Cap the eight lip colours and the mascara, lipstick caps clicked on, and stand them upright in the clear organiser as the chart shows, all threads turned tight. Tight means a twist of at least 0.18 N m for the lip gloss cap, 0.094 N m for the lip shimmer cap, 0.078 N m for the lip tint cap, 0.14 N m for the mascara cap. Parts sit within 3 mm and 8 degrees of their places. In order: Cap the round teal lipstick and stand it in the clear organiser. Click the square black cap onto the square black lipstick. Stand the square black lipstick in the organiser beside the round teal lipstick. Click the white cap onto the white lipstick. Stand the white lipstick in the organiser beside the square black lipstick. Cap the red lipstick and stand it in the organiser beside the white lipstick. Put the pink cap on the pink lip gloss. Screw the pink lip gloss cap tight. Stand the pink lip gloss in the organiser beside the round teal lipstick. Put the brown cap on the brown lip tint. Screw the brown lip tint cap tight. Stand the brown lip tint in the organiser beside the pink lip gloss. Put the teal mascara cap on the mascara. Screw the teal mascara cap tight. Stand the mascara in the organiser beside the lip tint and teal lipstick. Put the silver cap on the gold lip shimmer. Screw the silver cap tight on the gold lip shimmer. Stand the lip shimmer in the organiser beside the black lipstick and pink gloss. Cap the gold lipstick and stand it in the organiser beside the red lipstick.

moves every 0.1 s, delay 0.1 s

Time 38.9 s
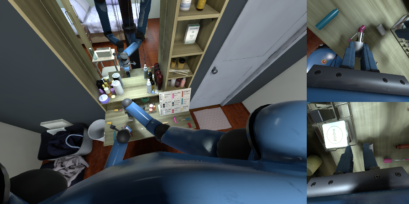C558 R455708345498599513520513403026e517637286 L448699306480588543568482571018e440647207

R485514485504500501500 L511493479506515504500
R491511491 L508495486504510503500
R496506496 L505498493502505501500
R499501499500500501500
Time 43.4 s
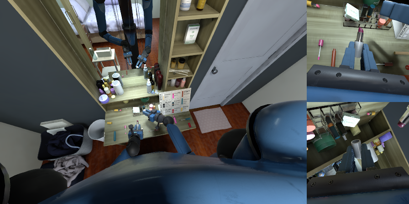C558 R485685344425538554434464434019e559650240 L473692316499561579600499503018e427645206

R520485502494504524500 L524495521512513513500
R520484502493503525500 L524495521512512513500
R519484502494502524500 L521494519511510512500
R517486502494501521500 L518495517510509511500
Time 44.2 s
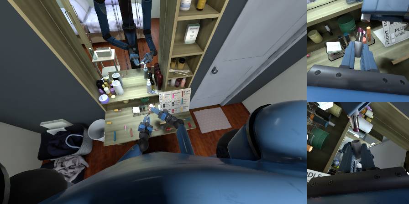C558 R499675345417500556464423447019e554650236 L491688332508535593591536479018e434649218

L503499503502501502500
hold
L500500500
hold
hold
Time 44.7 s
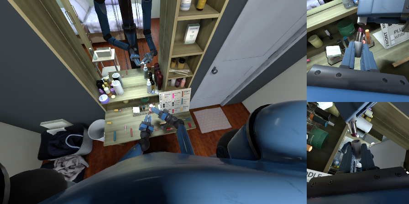C558 R499675345417500556464423447019e554650236 L492687333509533594590539478018e435650220

R500501498500500501500
R499502496
R496505494
R494508492
R494509491
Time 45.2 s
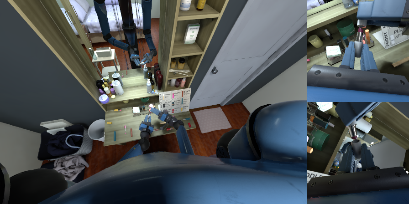C558 R498676344417500556464423447019e555650235 L492687333509533594590539478018e435650220

R495509491
R495509491
R494508491
R494507492 L500500500501501500500
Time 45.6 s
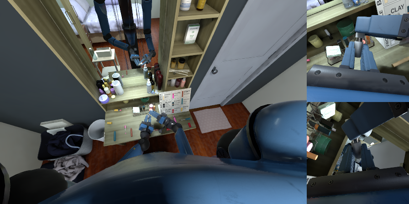C558 R496680340417500556464423447019e556649234 L492687333509533594590539478018e435650220

R495508492499498499500 L501498501
R495508492
R495507492 L504495504502501499500
R496506492
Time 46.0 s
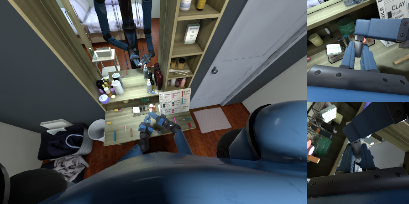C558 R495682338418499557464423447019e557649233 L491689332508534594589539478018e434649219

R497505494
R500501498
R502497502499499500500 L505493506501501499500
R503495503 L504495505500500500500
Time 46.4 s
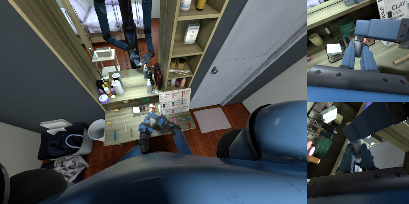C558 R495682338417499557464423447019e557649233 L491689332509533594590539478018e434649219

R503495504
R502496503501500500500
hold
hold
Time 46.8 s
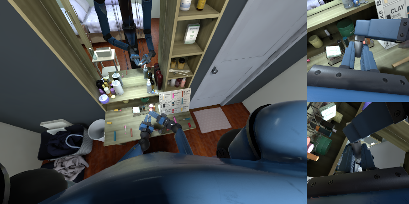C558 R496680339417500556464423447019e556649234 L492687333509533594590539478018e435650220

R500499500500500501510 L499501499
R500500500499499500509
R500500499497493496500
R500499499495487491500
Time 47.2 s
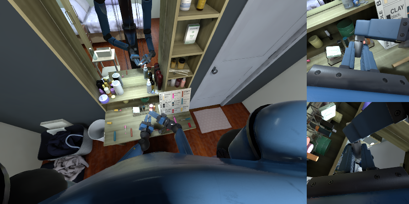C558 R496680340417500556465423447019e556649234 L492687333509533594590539478018e435650220

R500500499492483488500
R501501499491481487500
R502501499491481486500
R502500500490481486500
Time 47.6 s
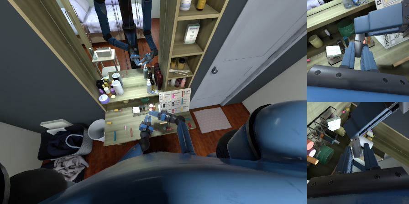C558 R496680339408519534465423446028e553651242 L492687333509533594590539478018e435650220

R502500500491482487500
R502500499493485489500
R500499499496491494500
R499499499499497498472
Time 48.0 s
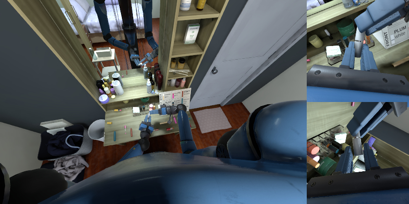C558 R497680339408540506464423447028e553651256 L492687333509533594590539478018e435650220

R500500499
hold
hold
hold
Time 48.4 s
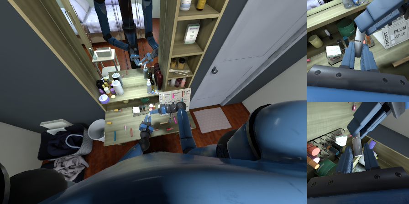C558 R497680339409541503464423447023e553651257 L492687333509533594590539478018e435650220

hold
hold
hold
L500500500500500500511
hold
